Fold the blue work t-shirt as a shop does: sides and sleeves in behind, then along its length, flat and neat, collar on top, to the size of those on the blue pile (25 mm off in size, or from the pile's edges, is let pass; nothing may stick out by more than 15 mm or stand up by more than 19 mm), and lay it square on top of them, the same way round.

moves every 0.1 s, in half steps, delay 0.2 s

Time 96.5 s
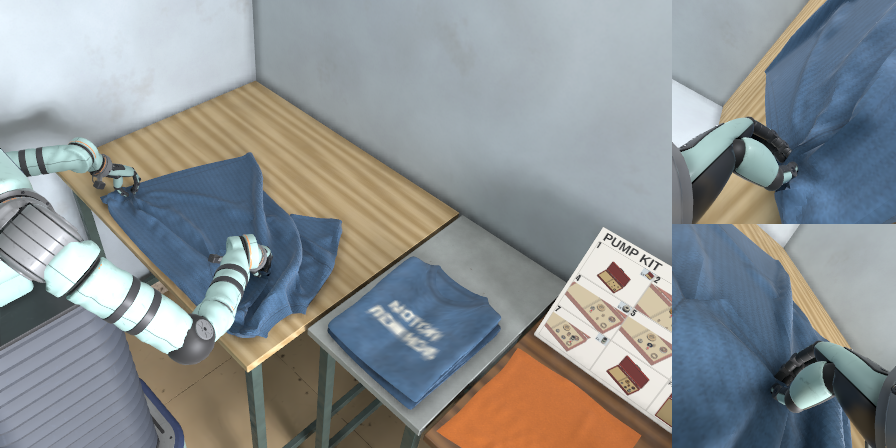C544 R465790502501600500535500594006t514533602i517551604m504555604e443731409 L366791574500600500428500430009t513469602i517451604m503445604e278741535

Ri500503501m500501501
Rt500496501 Lt500503501
Lt500504501i501498501
Rt500495501i500504501 Lt500505501i501496501m500499501
Rt500493501i501505501m500501500 L499502497t499506501i501494501
Rt500495501i501503501m500500501 Lt499504501i500495501m500500501
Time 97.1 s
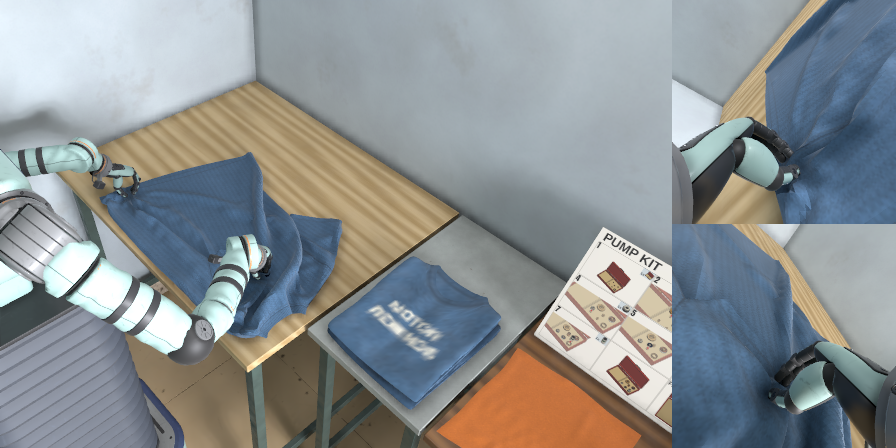C544 R465790502501600500535500594011t513529603i517551604m504555605e443731409 L366791574500600500428500430012t513472603i517450604m503445604e279741535

Rt500495501i501504502 Lt500504501i500496501
Ri500504502m500501501 Lt500503501i500497501m500500501
Rt500502500i500501501m500499500 L498502499t500498500i500500501m500501500
Rt500510498i500496499m500497499 Lt501490498i500505499m500503499
R499502497t501517495i500492497m500494498 Lt502483495i500510497m500506498
Rt501514496 Li500510496m500506498
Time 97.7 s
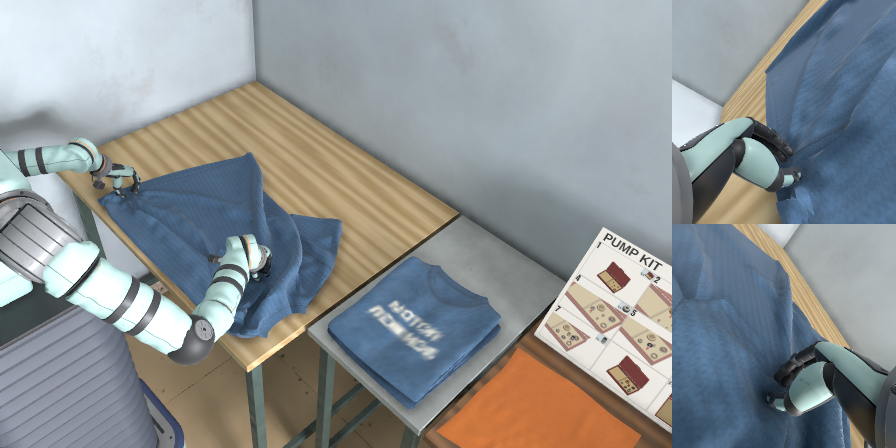C544 R465790502501600500535499594014t513526604i518552605m504555605e443731409 L365790574500600500428500430016t513474604i518447605m503445605e278741535

Rt501511496i499493498m500495499 Lt501487495i499509497m500505498
Rt501507498 Lt501492497i499506498m500503499
R499500497t500505498i500496499m500498500 L499500497t500494498i499505499m500502500
Rt500503499i500497499 Lt500496499i500504499m500501501
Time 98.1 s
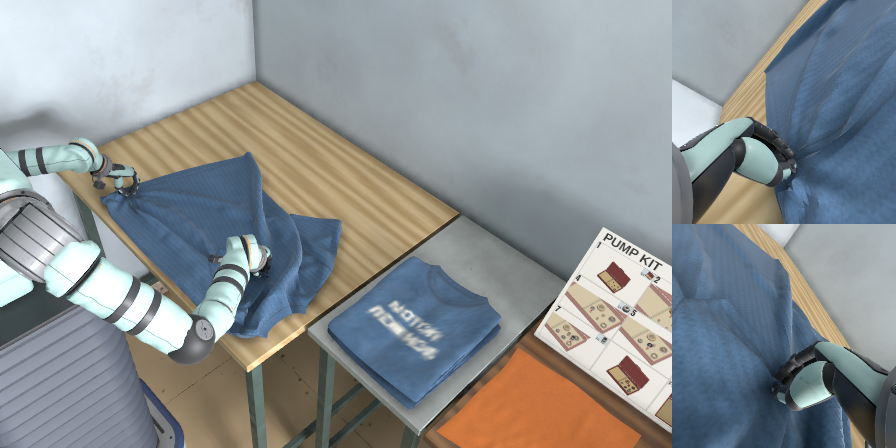C544 R465790502501600500535500594001t514536602i518548603m504550604e443731409 L366791574500600500428500430000t514465602i518453603m503451603e278741535

R499502497t500501500i500498500m500499500 Lt500498500i500503500m500500501
Rt500499500i500499500 L498502499t500500501i500502500
R499502497t500498501i500500501m500500501 Lt500501501i500501501
Rt500497501i500501500 Lt500502501i500500501m500499501
hold
Rt499496502i500502501 Lt499504501i500498500m500498501
Rt499499501i500501501 Lt499504501m500500501
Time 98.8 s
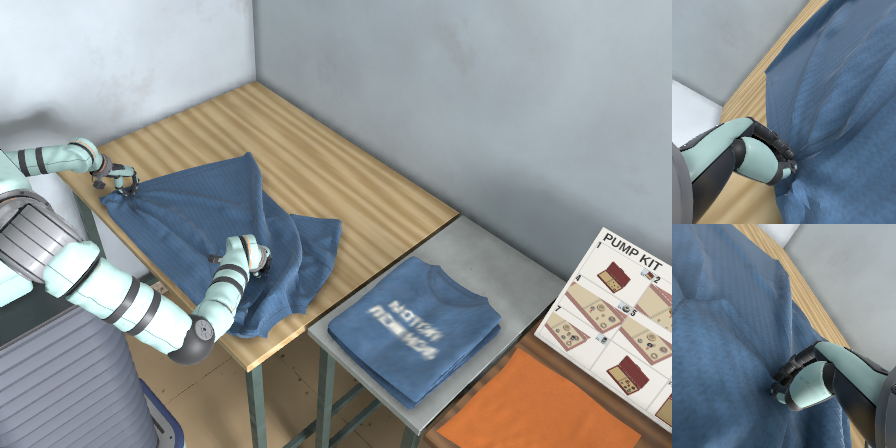C544 R465790502501600500535500594004t513532604i517548604m504549605e443731409 L366790574500600500428501430002t513467603i517453605m503451604e279741535

Rt500507498i500496499m500498499 Lt499505502i501497501
Rt501515494i500491497m500494498 L498502499
Rt501512495i500492497m500495498 Li501497501
Rt501514494i500491496m500495498 Lt500498500i500501500m500501500
Ri499490496m500495498 L499502497t501491497i499506498m500503499
Rt501515493 Lt502484493i499510496m500506497
Lt502482492i499512495m500507497
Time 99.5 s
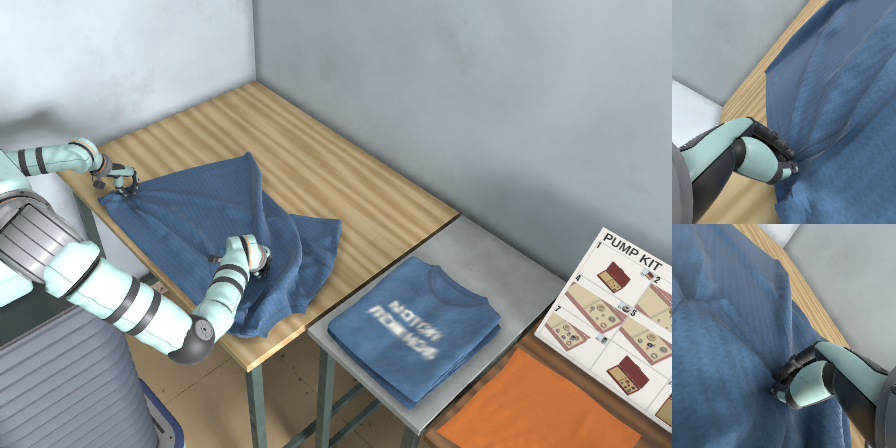C544 R465790502501600500535500594000t514535603i518547604m503548604e443731409 L366790574500600500428500430003t513468604i518452605m503451605e279741535

hold
L498502499
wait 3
R499498497 L498500499
R498494495 L498496499
R497486492500502500500m501495498 L496490498
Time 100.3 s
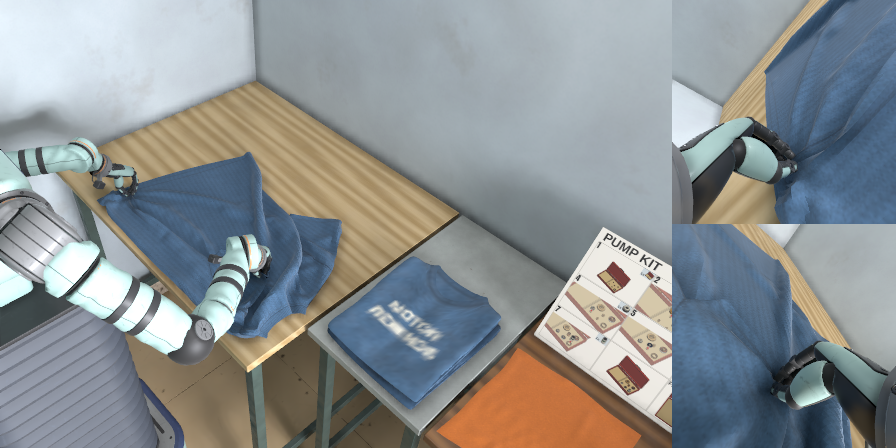C544 R465790502501600500535500594000t513535603i517547604m503548604e443731409 L366790574500600500428500430000t513466604i517454605m503454604e279741535

R494478490500504500500 L495484497
R492472489499504502500 L494478495
R492468489 L494476495
R493468488500502500500 L494476495
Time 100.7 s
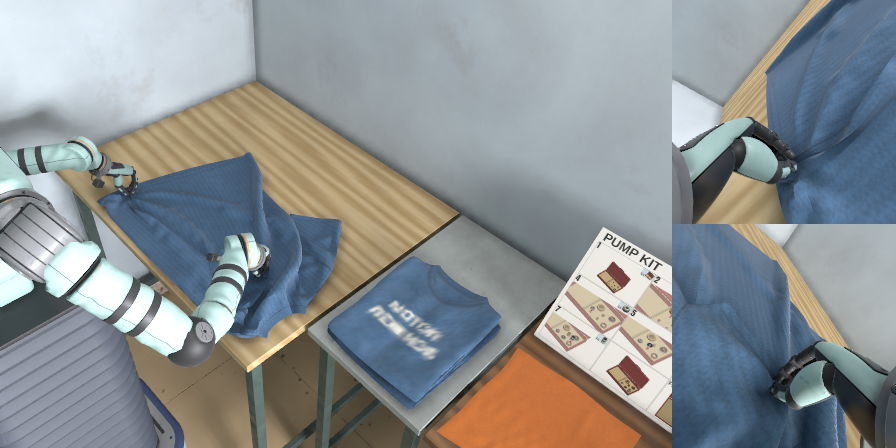C544 R464788500501600500536500593000t513535603i517547604m504547604e443730407 L365789574500600500428500430000t513466604i517453605m503454604e278741535

R493470488500504500500 L495476496
R494472490 L495478497
R493476492500502500500 L496482498
R495482493500502500500m500495498 L497486496
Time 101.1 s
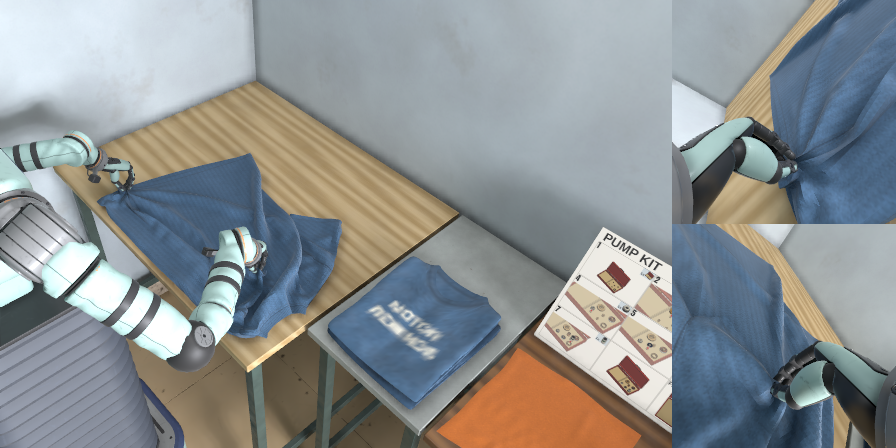C544 R463781498500600500539500592000t513535603i517547604m504547604e444729404 L364784573500600500428500430000t513466604i517453605m503454604e276740535

R498488495 L497490496
R499494497
R498496499
hold
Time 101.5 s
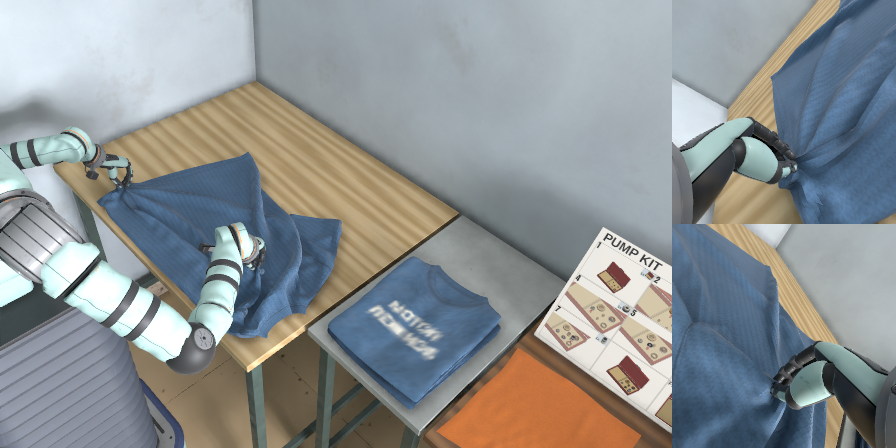C544 R462777497500600500540500592000t513535603i517547604m504547604e445728402 L364781573500600500428500430000t513466604i517453605m503454604e276740535

hold
R497492496500502500500
R495486493500504500500 L498496499
R493478488500506500500
R491470482500506500500 L498494499500498500500
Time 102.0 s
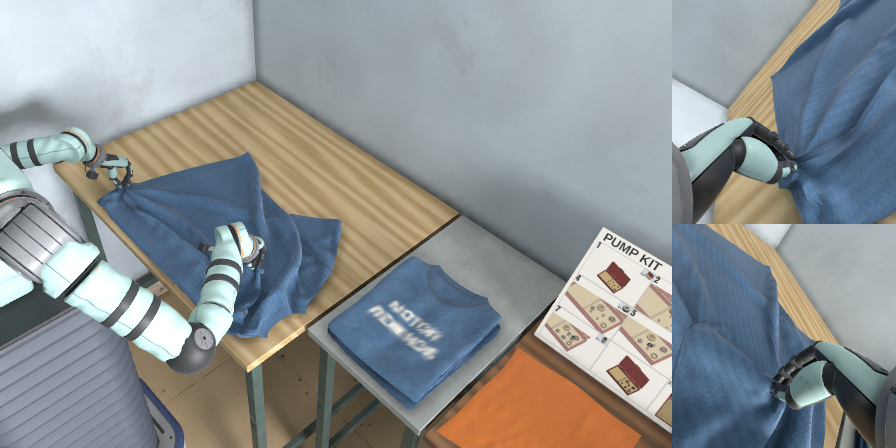C544 R462777497500600500540500591000t513535603i517547604m504547604e445728402 L364781573500600500428500430000t513466604i517453605m503454604e276740535

R486462478500508500500 L496494498
R482458473500510500500 L496492498500498500500
R478458467500512500500 L496492498
R476460463500514500500 L496492498500498500500
